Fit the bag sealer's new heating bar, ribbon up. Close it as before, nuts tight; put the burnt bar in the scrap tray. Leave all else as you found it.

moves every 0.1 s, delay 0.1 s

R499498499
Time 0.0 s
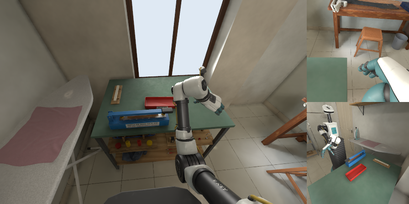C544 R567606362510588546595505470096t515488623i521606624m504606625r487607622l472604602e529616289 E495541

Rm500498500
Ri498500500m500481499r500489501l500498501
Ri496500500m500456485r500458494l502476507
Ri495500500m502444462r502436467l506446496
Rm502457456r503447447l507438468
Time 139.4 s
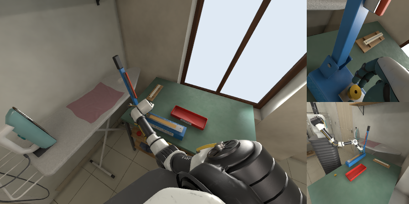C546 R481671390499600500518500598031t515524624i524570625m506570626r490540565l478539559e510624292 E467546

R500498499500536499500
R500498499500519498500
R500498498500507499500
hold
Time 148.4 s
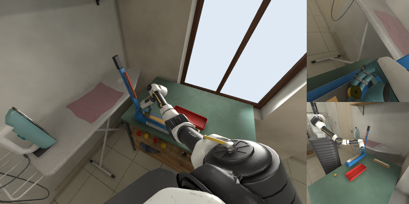C546 R481671390499600500401499486019t516529625i523563625m506564626r490543556l478541551e522608320 E467546

hold
R500498499500500500500
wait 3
R499498499500502499500t498511497i500496499m500494498
R499498499500506499500t500502500i500499500m500499500
R499498498500514500500t500498500i500502500m500502500
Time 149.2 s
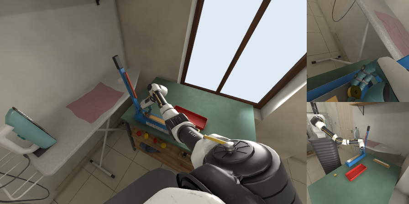C546 R481671390499600500401499486019t516530625i524564625m506564626r490543556l478541551e521607321 E467546

R499499498499522500500t500497500i500504500m500504500
R500499499499536500500t500495500i500506500m500506500r500499501l500499501
R499499499500548499500t500496499i500506500m500505499r500499502l501498503
R499499497500554500500i500503500m500503499r500498506l500498505
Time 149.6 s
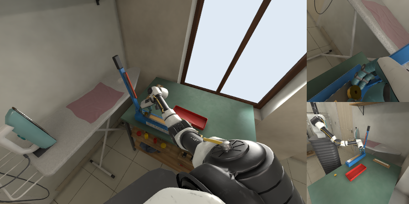C546 R481671390500600500401500513026t516526625i524567625m506568626r490543556l478541551e526614314 E467546

R499498497501556500500t499500499r500499504l500499503
R499498498501555500500t499500500i500499500l500500502
R499498499500556500500m500499500r500498503l501500502
R499499500500556500500r500498503
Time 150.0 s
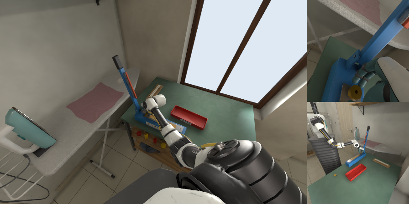C546 R480671390499600500433500575032t515523624i524570625m506571625r490541561l478539555e525624298 E467546

R500499500500555499500r500499503
R499499499500555498500r500500502l500500502
R499499499500557498500
R499499499500555499500r500501502l500500502
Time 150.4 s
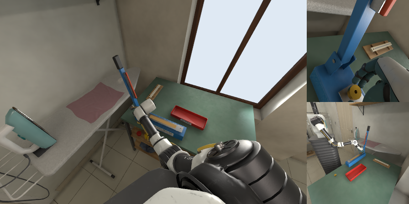C546 R481671390499600500500500600031t515523624i524570625m506570625r490539564l479539558e513625292 E467546

R499498499500550499500
R500497499500537499500
R500497499500520498500
R500498499500507499500
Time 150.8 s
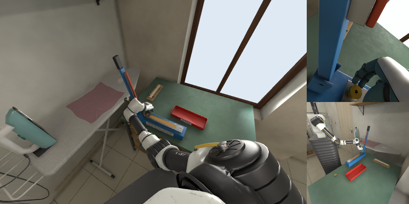C546 R481671390499600500560500580031t515523624i524570625m506570625r490540566l479539559e502619297 E467546

hold
hold
Rt500504500i500496500m500496500
hold
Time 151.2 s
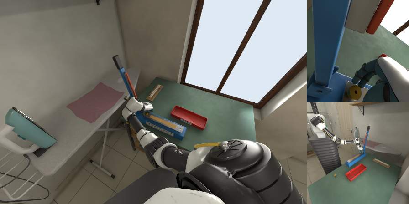C546 R481671390500600500565500576031t515523624i524570625m506570625r490540566l479539559e500618298 E467546

R500499499t500504500i500496500m500496500
Rt500504500i500496500m500496500
Rt500504500i500496500m500495500
Rt500499500i500495500m500501500
Rt500503499i500499499m500499499
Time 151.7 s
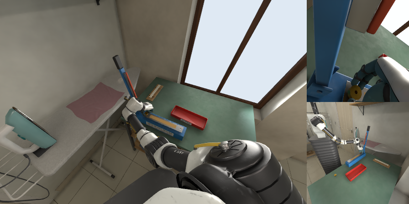C546 R481671390500600500564500576021t515527625i524564625m506564626r490540566l479539559e500618298 E467546

Rt501510498i499497499m500496498r500500498l500500499
Rt501516496i499494498m500492498r500500497l501500497
Rt501513497i499495499m500494498
R500498498500498500500i499494498r500500497
R500498499500491500500r500500497l501500498
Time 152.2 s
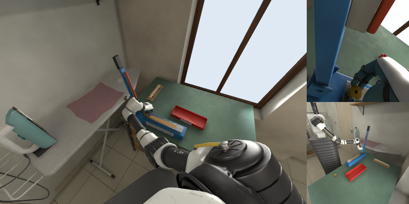C546 R481671390500600500564500577020t515529624i524563625m506564625r490540563l479539557e500618298 E467546

R500498499500481500500m500494498l500500498
R500498498500467500500t500512497r500500497l500500498
R500498498500454500500l500500498
R500498499500448500500r500501497l500501498
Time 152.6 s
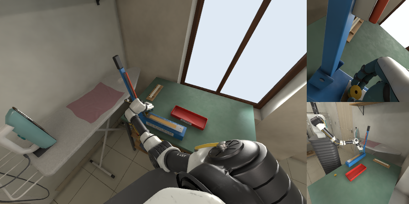C546 R481671390500600500539500592019t516529624i524563625m507564625r490540560l479539555e504621295 E467546

R500499499500446500500t500513496i499493498m499493497l500501498
R500499499500446501500t500515495i499492498m499492497l500501498
R500499499500446501500t500516495r499501498
R500498499500446501500m500492497l500501499
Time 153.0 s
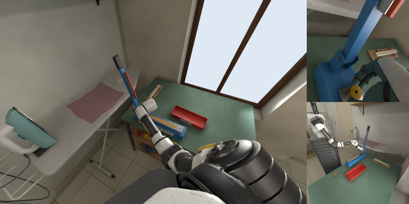C546 R481671390500600500470500595019t516529624i524563625m506564625r491541558l479540552e517626293 E467546

R500498499500445501500l500501499
R499498499500445501500r500502499
R499498499500446501500
R499498499500451501500
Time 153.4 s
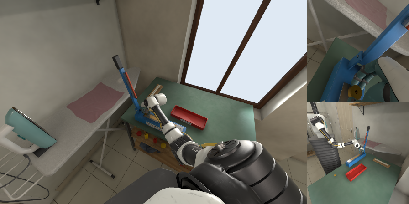C546 R480671390500600500415500553019t516529624i524563625m506564625r490542556l478542551e527622302 E467546

R500498499499458501500
R499497499499467500500
R500496499499474500500
R499496498500480500500
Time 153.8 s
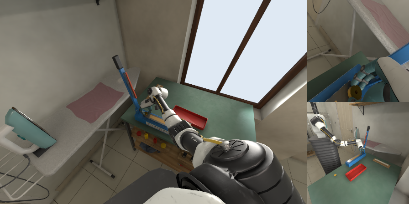C546 R480671390500600500400500503019t516529624i524563625m506564625r490543556l478542551e525613315 E467546

R500495498500485500500
R499496498500491500500
hold
hold
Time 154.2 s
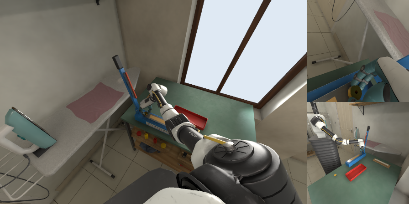C546 R480670390500600500401500485019t516529624i524563625m506564625r490543556l478542551e522608320 E467546

hold
R500489499501503500500
R502481498501505500500
R509475496503511501500
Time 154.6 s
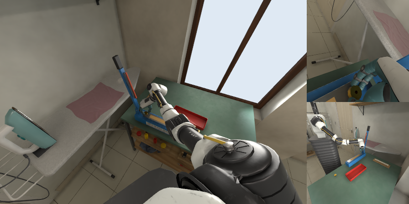C546 R480668390500600500401500487019t515529624i524563625m506564625r490543556l478542551e522608320 E467546

R516475492505515502500
R524476489507520504500
R530479486509524505500
R536484483510528506500
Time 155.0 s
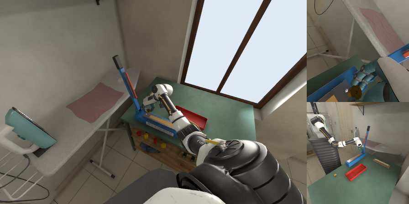C546 R487659388497600507400497508019t515529624i524563625m506564625r490543556l478542551e535616312 E467546

R538489482511529507500
R539493482511529507500
R538496483511529508500
R538498483511530508500
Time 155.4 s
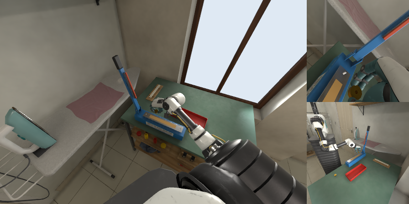C546 R501656382494597523411485543019t515529624i524563625m506564625r490543556l478542551e560619295 E467546

R539500483510530508500
R539502483509529508500
R537504485507526507500
R535505486506525507500
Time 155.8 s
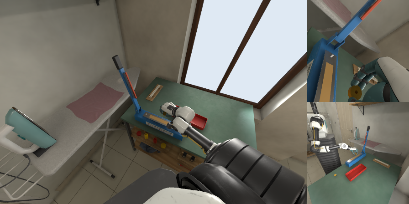C546 R516656376495593536436469570019t515529624i524563625m506564625r490543556l478542551e577616278 E467546

R535506486505524506500
R536508485503525506500
R538510485501525506500
R545512484499528506500
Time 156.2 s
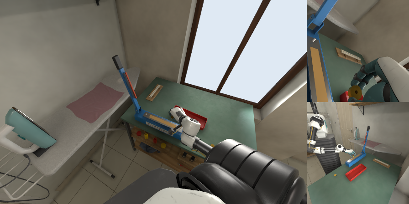C546 R530659371500591542463461584019t515529624i524563625m506564625r490543556l478542551e585612268 E467546

R550514482496529507500
R552517482492529507500
R553520482488528506500
R553523483485526506500t499516495
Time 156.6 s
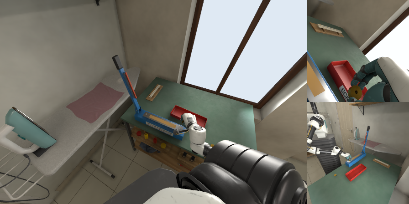C546 R549665364505594534500466594019t515529624i524563625m506564625r490543556l478542551e593604265 E467546

R551527484484522506500
R548532485483520506500
R544536486484517506500
R534537490487513505500
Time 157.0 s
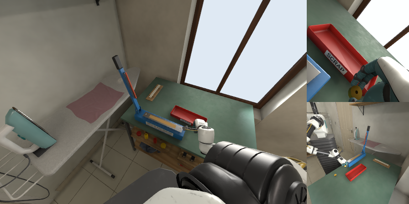C546 R569677357504599512530487595019t514529624i524562625m506564625r490543556l478542551e599594268 E467546

R523536493490509504500
R510529496494506502500t502516496m500491497
R502520498
R498509500
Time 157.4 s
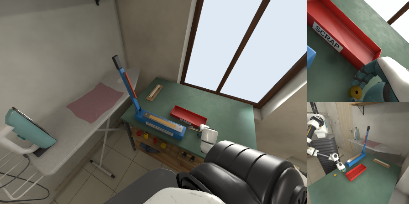C546 R577690354500600500541500591019t514529624i524562625m506565625r490543556l478542551e595600267 E467546

hold
hold
Rt502514496
Rt501507498i499497499m500496498
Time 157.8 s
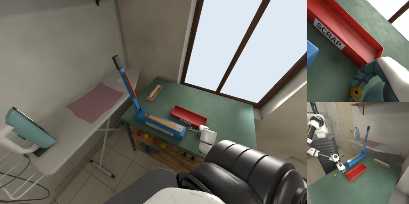C546 R577691354500600500541500591019t514529624i524562625m507564625r490543556l478542551e593603266 E467546

Rt500499500i500501500m500501500
Rt500498500i500503500m500503500
Rt500496500i500505500m500505500
Rt500488500i500514500m500513500r500499502l500499502
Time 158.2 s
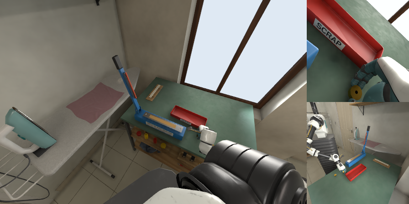C546 R577691354500600500541500591023t514527624i524564625m507566625r490543556l478542551e593603266 E467546

Rt500482500i500519500m500517500r500498506l501498505
Rt501486500i500515500r500499504l500499504
Rm500507500r500497504
Rr500498504l500500502
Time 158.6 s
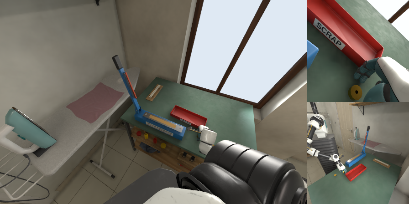C546 R577691354500600500541500591056t515511624i524583625m507583625r490541560l478540555e593603266 E467546

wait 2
Rr500500502l500500502
hold
Rr500501501
R499493500r500501501l501500501
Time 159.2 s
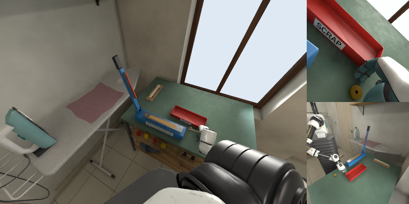C546 R577691354500600500541500591058t515510624i524583625m507584625r490539565l478540558e593603266 E467546

R499486500
R496475501503500499500
R490465502507500497500l500499501
R480458504512500495500
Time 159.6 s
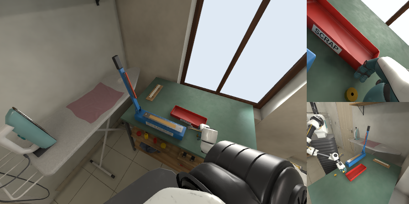C546 R576685354501600503541497591058t515510624i524583625m507584625r490540566l479540559e596598267 E467546

R470456506517501494500
R461458508520501494500
R455462510520501496500
R451466513517501499500
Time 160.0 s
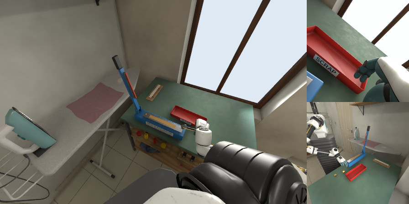C546 R565669357508597524541474588058t515510624i524583625m507584625r490540566l478539560e597597265 E467546

R449471514513501502500
R448476516508501504500
R446479517502500506500
R445483519495500506500
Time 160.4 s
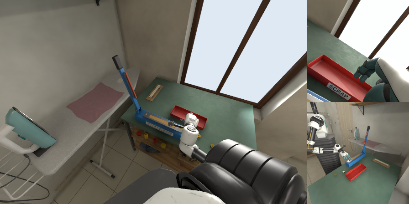C546 R547659363506592539543462582058t515510624i524583625m507584625r490540566l478539560e582614259 E467546

R444487520489500506500
R444495521484501505500
R444502521480501504500
R449512518479500501500
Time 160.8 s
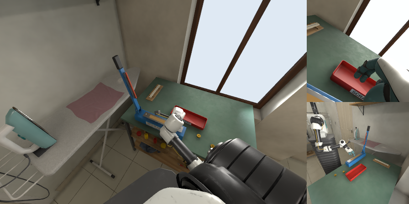C546 R526656370500597525546478586058t515510624i524583625m507584625r490540566l478539560e557628266 E467546

R457521515481500500500
R472526509486500499500
R485523505492500499500
R496515500
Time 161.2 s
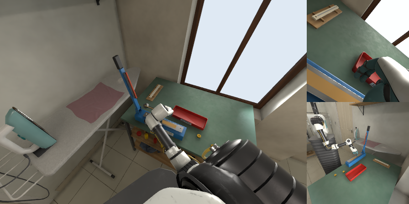C546 R512664374500600502546498589058t515510624i524583625m507584625r490540566l478539560e534631278 E467546

R499505499499500500500
hold
hold
hold
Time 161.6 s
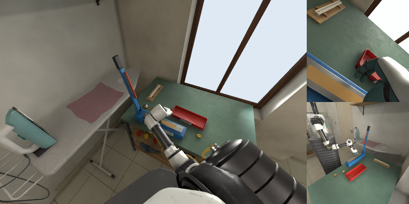C546 R511667374500600500546500589058t515510624i524583625m507584625r490540566l478539560e531631279 E467546

hold
hold
R500499500
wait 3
R499506500
R499514500
R500519499
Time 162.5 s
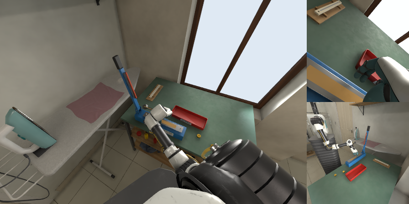C546 R511667375500600500546500589058t515510624i524583625m507584625r490540566l478539560e532631279 E467546

R500518499
R499511499
R499505499
hold
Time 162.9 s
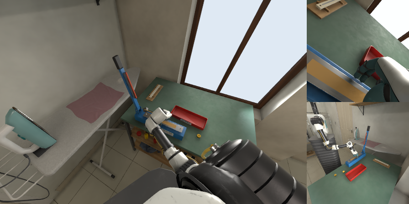C546 R511674375500600500546500589058t515510624i524583625m507584625r490540566l478539560e531631278 E467546

hold
R500499498t500505500i500495500m500495500
hold
Rt500505500i500495500m500495500
Rt500504500i500495500m500495500
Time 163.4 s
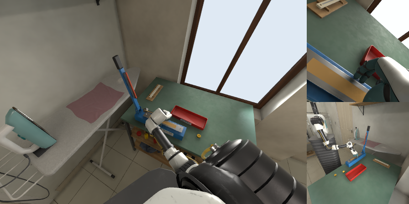C546 R511675374500600500546500589052t515513624i524580625m507580625r490540566l478539560e532631278 E467546

Rt500504500i500495500m500495500
Rt500504500i500495500m500495500
Rt500502500i499499500m500498500
Rt500511498i499496499m499496498r500500498l500501498
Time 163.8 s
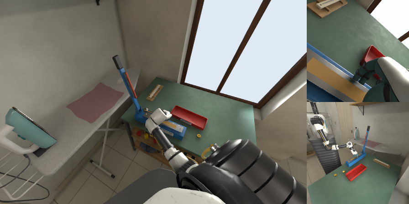C546 R511675374500600500546500589045t515515625i524576625m507576626r490540566l478539560e532631278 E467546

Rt501519497i499493499m499493498r500500497l501500497
Rt501521496i499491498m499491497l501501497
Rt502521496i499489498m500489497r500500497l501501497
Rr500500497
Rl500500498
Rr500500497l500500498
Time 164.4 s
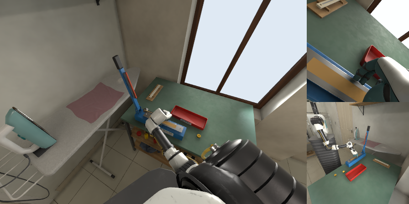C546 R511675374500600500546500589042t515517624i524575625m506575625r490540562l479540556e532631278 E467546

hold
R499495499r500501497l500501498
R499490499
R499486499
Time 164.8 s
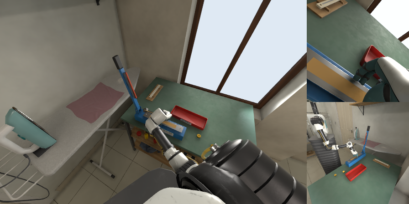C546 R511674374500600500546500589042t515517624i524575625m507575625r490541558l479541553e532631278 E467546

R499484499t501521496r499501498l500501498
R500486499
hold
Rr500502499
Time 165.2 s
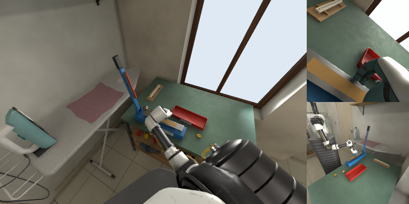C546 R511669374500600500546500589042t515517624i524575625m507575625r490542556l478542551e532631278 E467546

hold
hold
R504492500501501500500
R511486501503501500500
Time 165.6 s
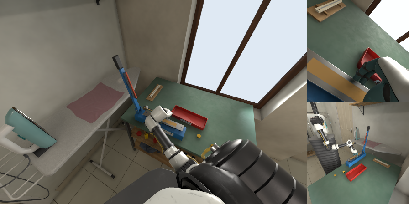C546 R511669374500600500546500589042t515517624i524575625m507575625r490543556l478542551e532631279 E467546

R524480501508502500500
R537478500513503500500
R548478497518505500500
R554481494521506499500
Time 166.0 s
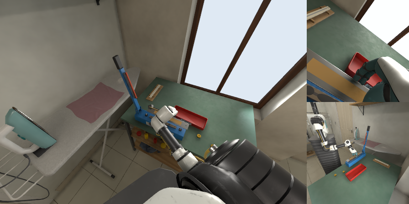C546 R522662375500599512549490587042t515517624i524575625m507575625r490543556l478542551e541631277 E467546

R557487489521507498500
R556493486518507497500
R555499483513508496500
R554505481508508495500
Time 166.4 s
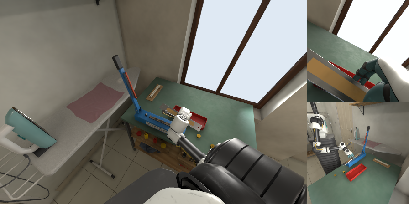C546 R543658373504593536555467577042t515517624i524575625m507575625r490543556l478542551e566624268 E467546

R551511478502508496500
R550516476497509498500
R547520474491509500500
R544524473486508502500
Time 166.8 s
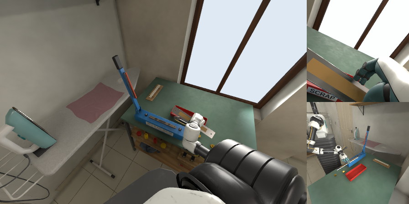C546 R563663364512592537562464570042t515517624i524575625m507575625r490543556l478542551e584612264 E467546

R541528472482507505500
R538531472480507507500
R533533472481506508500
R527533474484505508500
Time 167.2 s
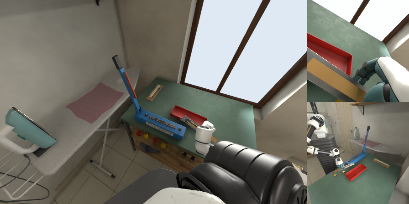C546 R579675353507599514570485570042t515517624i524575625m507575625r490543556l478542551e597598267 E467546

R518529479489503506500
R511523486493502503500
R504519492
R500515497
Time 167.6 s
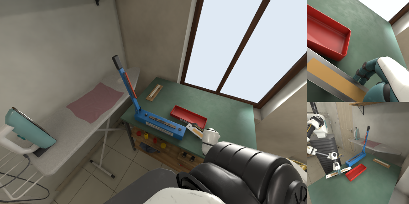C546 R586686345501600500574499568042t515517624i524575625m507575625r490543556l478542551e599595266 E467546

R498509500500500500500
hold
hold
hold
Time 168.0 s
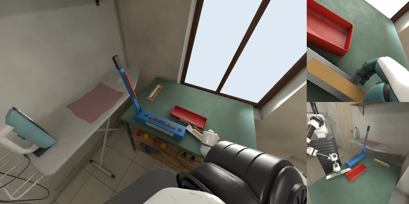C546 R586690345500600500574500568042t515517624i524575625m507575625r490543556l478542551e596600264 E467546

R499499500t501516497i500492499m499492498
Rt500505500i500497500m500497500
Rt500499500i500501500m500501500
Rt500497500i500503500m500503500
Rt500495500i500505500m500505500
hold
